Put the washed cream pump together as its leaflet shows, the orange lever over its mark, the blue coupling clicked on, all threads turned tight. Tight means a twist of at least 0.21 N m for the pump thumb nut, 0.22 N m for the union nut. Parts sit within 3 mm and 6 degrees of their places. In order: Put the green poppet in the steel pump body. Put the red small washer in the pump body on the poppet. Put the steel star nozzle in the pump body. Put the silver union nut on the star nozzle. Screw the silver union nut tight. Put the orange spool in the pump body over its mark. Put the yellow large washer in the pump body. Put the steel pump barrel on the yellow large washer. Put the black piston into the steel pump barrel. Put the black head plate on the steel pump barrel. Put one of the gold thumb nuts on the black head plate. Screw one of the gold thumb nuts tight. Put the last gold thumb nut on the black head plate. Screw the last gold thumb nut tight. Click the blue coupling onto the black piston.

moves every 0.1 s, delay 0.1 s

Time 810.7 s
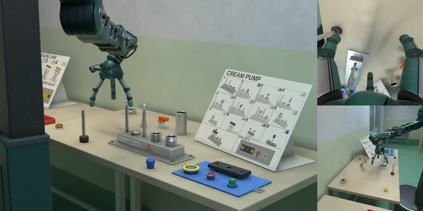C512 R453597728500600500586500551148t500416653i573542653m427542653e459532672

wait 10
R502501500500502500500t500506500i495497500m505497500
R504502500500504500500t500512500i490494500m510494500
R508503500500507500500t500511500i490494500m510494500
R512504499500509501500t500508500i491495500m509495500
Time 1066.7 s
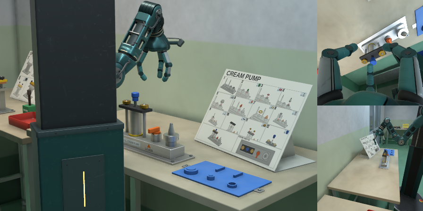C512 R497568696500600500471499404069t500457652i537522652m463521652e458558651

R502499501500499499500
hold
hold
hold
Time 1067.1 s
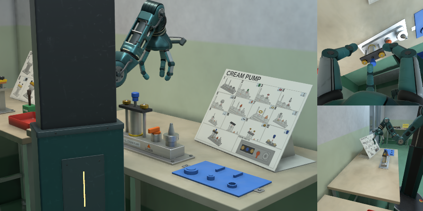C512 R499567697500600500472500404069t500457652i537522652m463521652e459558652

hold
hold
hold
hold
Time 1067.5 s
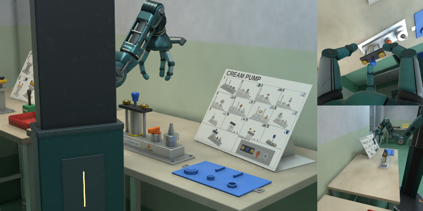C512 R499567697500600500472500404069t500457652i537522652m463521652e459558652

hold
hold
hold
hold
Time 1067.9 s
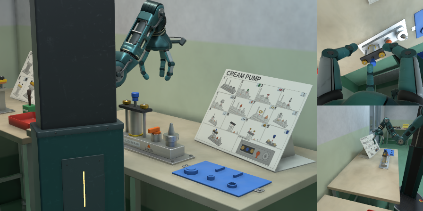C512 R499567697500600500472500404069t500457652i537522652m463521652e459558652

done
